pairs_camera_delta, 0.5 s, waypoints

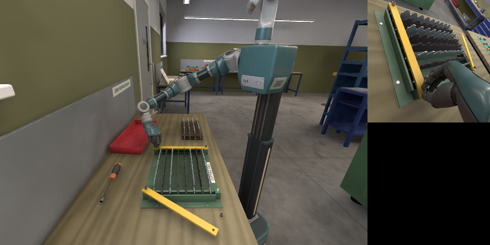R -163 129 979, -4 92 38, 68 30 -67, 0, tips 15 40 125, 24 55 125, 6 53 124, -10 41 57, -22 41 52. Base. Camera 553, 2 -93 -38

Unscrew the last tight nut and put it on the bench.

position x=+3 y=+0 z=-3 rotation rx=+2.2 ry=-53.3 rz=-22.2 thumb thumb_x=+1 thumb_y=+15 thumb_z=-5 index index_x=-2 index_y=-7 index_z=-3 middle middle_x=+0 middle_y=-3 middle_z=-2 ring ring_x=-1 ring_y=+2 ring_z=-2 little little_x=+0 little_y=+1 little_z=-1 | base forward=+0 left=+0 turn_left=+0.0
